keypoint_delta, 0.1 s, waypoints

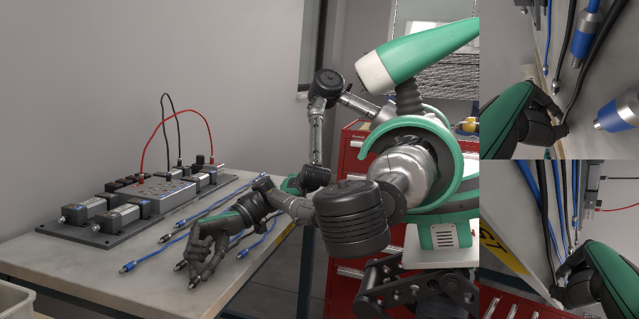R 201 401 1252, 43 63 65, -83 -1 56, 0, tips 15 36 124, 16 58 127, 7 44 74, -10 40 66, -21 39 59. L -59 401 770, -17 63 -76, 98 1 -21, 0, tips 15 -38 125, 15 -60 127, 6 -44 74, -9 -41 66, -21 -39 60. Base. Camera 413, 1 21 98, 100 -5 0

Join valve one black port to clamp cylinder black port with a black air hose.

R501502501501502498501502498t502520492i504477489m500500498r500500498l501500498 L499502499503502500503503500t501490497i502513496m500500499r500500499l500500499 B500500500
